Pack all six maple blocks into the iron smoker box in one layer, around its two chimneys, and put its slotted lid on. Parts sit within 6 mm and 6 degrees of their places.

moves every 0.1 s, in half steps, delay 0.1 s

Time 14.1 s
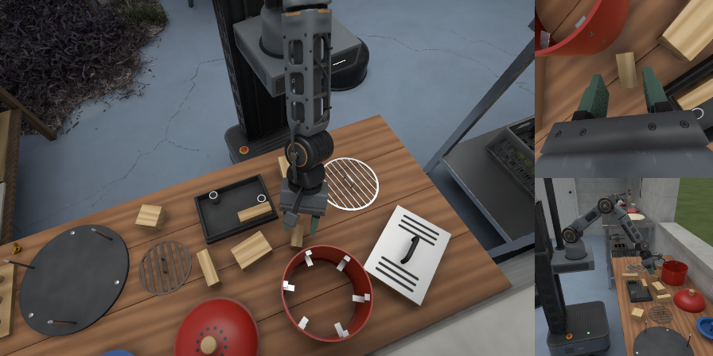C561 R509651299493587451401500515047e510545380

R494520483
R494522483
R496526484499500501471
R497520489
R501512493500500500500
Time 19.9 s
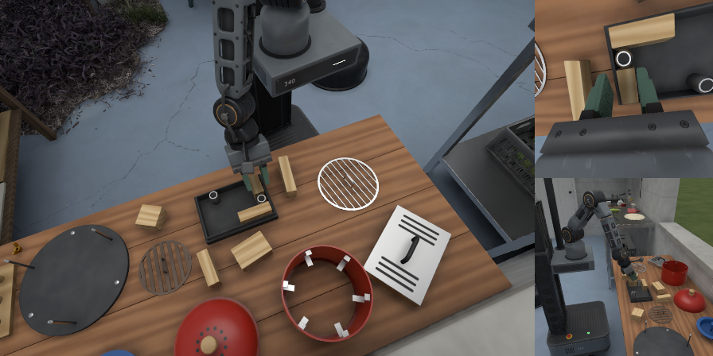C561 R487649331516586451405499467034e492532395

R572482547503520503500
R575510553511518503500
R560522541514512500500
R541522527511506500500
R521514516
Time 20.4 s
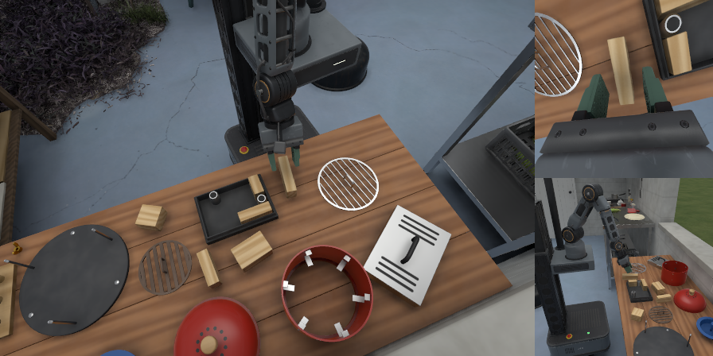C561 R504649341509589456402500480047e502528399

hold
R500502500
hold
R499502499
R497506494
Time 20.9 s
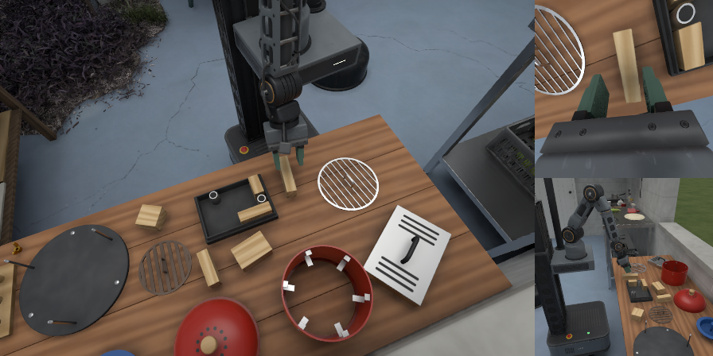C561 R505650342508590457402500481047e504528398

R496512487500498500500
R496518484
R497522483500498500500
R502524484
R502526487500500500471
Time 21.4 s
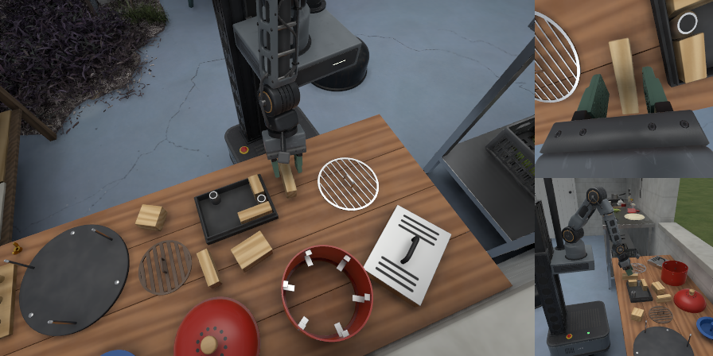C561 R504655339509590457402500479047e503532393

R501520490
R500512494
hold
hold
hold
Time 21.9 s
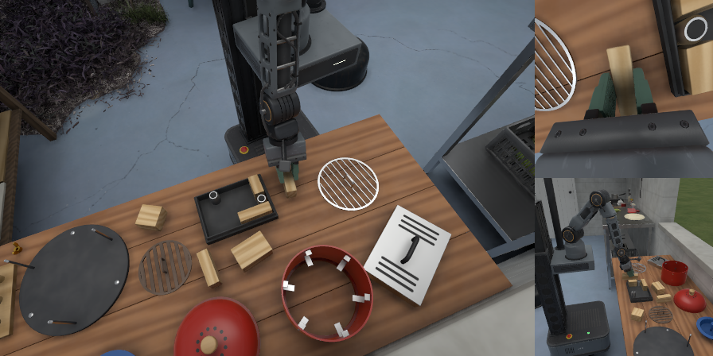C561 R505659337509590457402500479026e503535389

hold
hold
R500478497497498500490
R494454494494498497500
R477436486487498496500
R456432473482498493500
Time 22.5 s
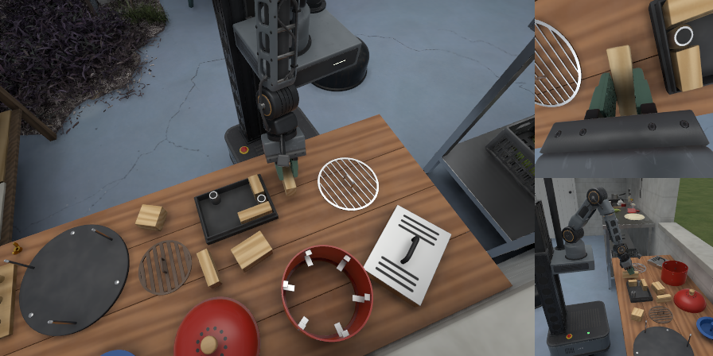C561 R503652336510588454402500478026e502532393

R434436458483498491500
R417450450486498491500
R409466444490494493500
R404480445499490496500
R403490447506488500500
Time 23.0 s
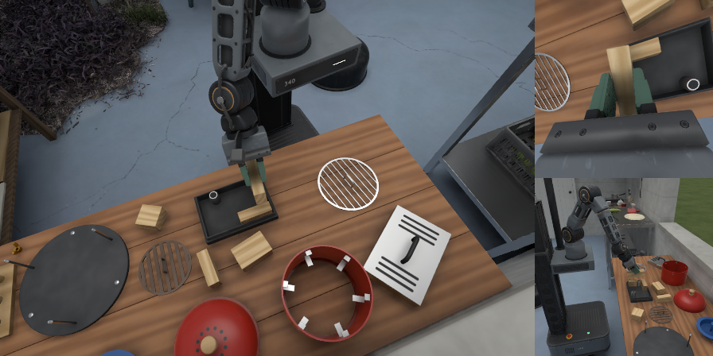C561 R482638324519581444404504474026e492529399

R403500450510486507500
R406510453513488510500
R417520458514492511500
R441526471511494511500
R465528484508496509500
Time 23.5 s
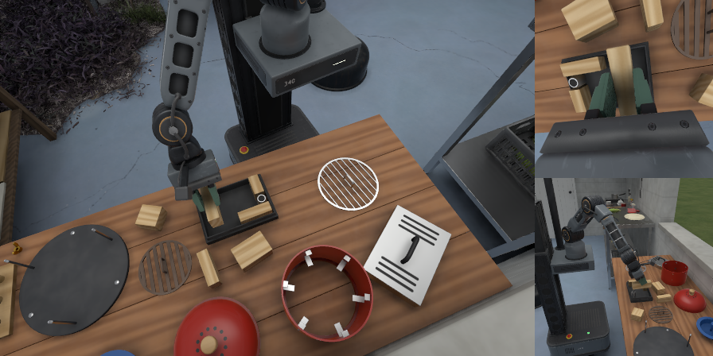C561 R457641311518588456406501465026e479540391

R487516493504498504500
R497504497
hold
hold
R500504503
R500508506
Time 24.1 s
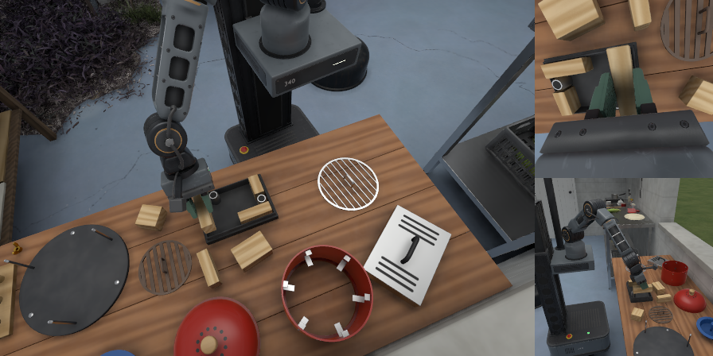C561 R454644310516590459407500463026e477545387

R500510506
R499510504
R499514501
R500518500
R500522500
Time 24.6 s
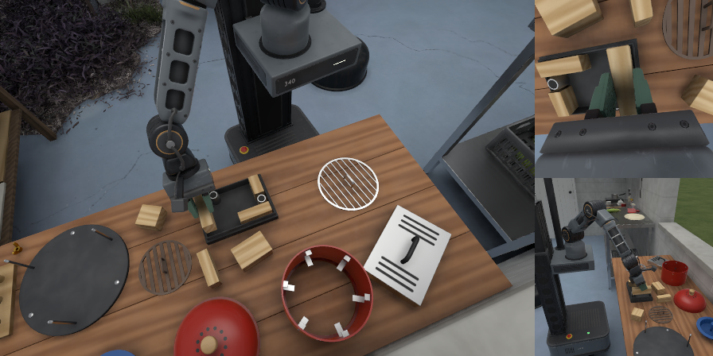C561 R454647311516590459407500463026e476546387

R500526500
R500528500
R500528500
R500526500
R500522500
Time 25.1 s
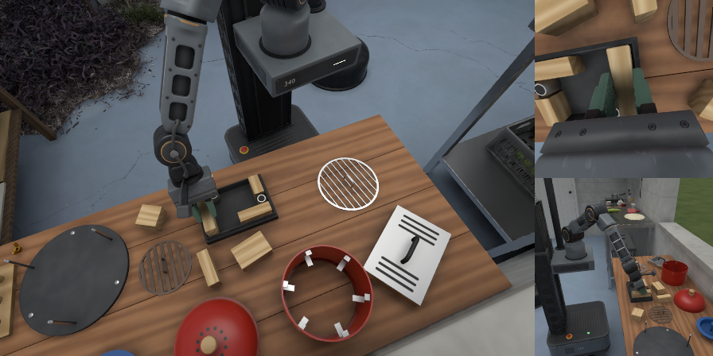C561 R454654311516590459407500463026e475551384

hold
hold
R500500500500500500500
hold
hold
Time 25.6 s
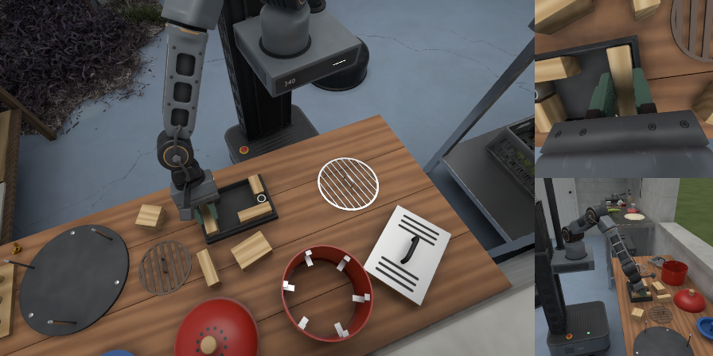C561 R454657311516590459407500463026e474552383

R500500500500500500510
R500500500500500500508
hold
hold
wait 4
R500476500
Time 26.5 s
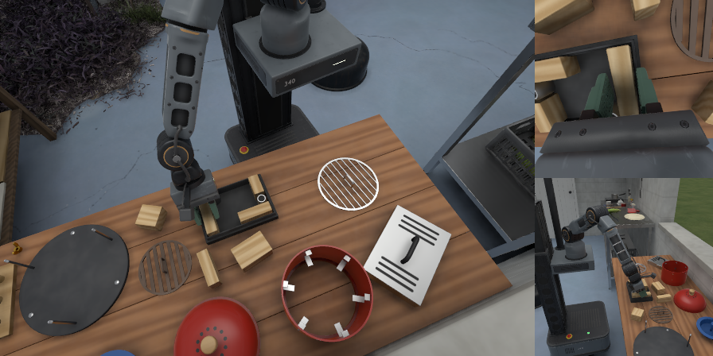C561 R454657311516590459407500463034e474552383

R501452493499500499500
R506446460493496499500
R509456424487494496513
R511482402487492493500
R511508400487492493500
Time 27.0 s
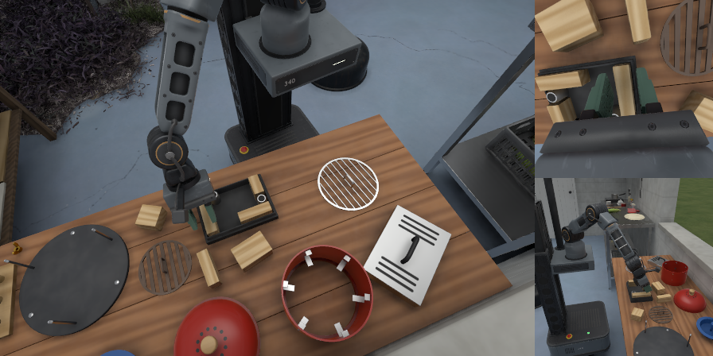C561 R455647302518587455408499461034e476551383

R509520418490492496500
R508520445493496496500
R504512473496498499500
hold
hold
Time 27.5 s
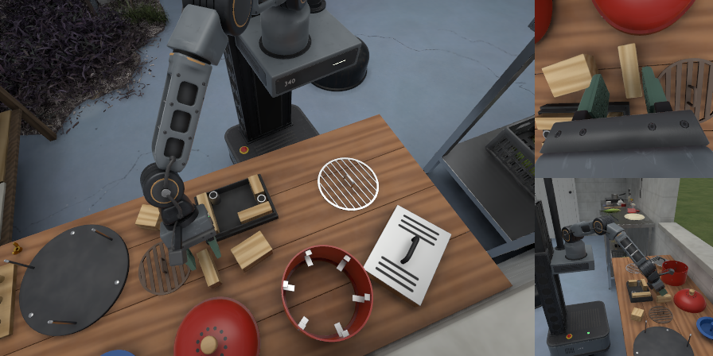C561 R457650284525583450410500456047e476566375

hold
hold
hold
R497506494
R496512487500498500500
R496518484
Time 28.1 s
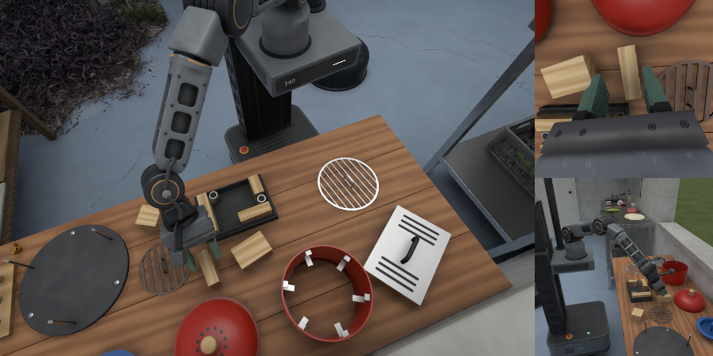C561 R457650283525583450410500456047e476567375

R500520483500498500500
R504522484
R506524486499500499471
R506518489
R504510493
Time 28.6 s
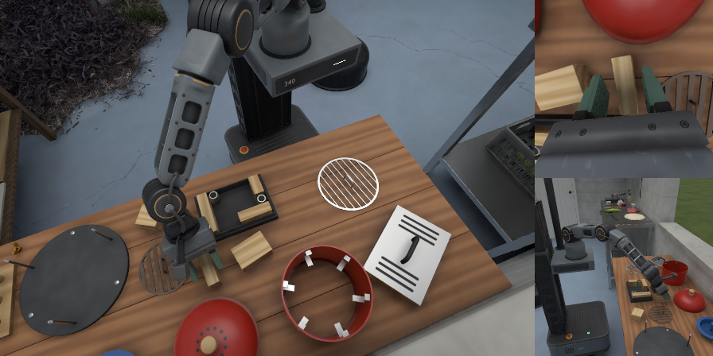C561 R457656279526583450411500454047e475576372

hold
hold
hold
hold
hold
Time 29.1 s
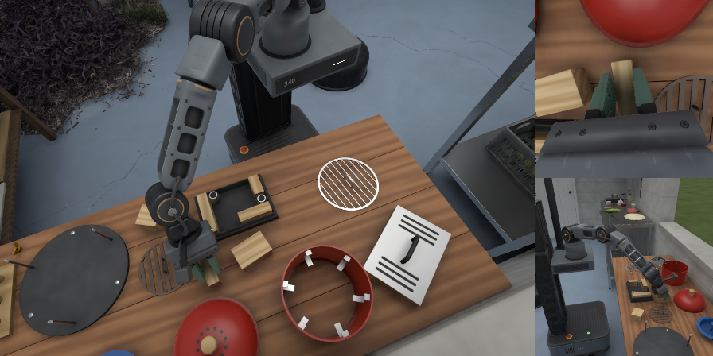C561 R458657278526583450411500455026e476578372

hold
R500478500499504499500
R499456501497512497500
R501440510493528493500
R503436520492542489500
R505440534493552487500
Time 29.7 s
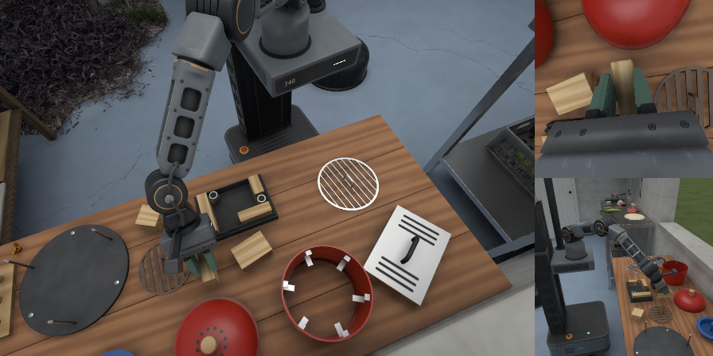C561 R458647280521579443405503469026e477568374

R507452547496556487500
R508466557500558489500
R509480561501558490500
R509490564501560493500
R509498567504560496500
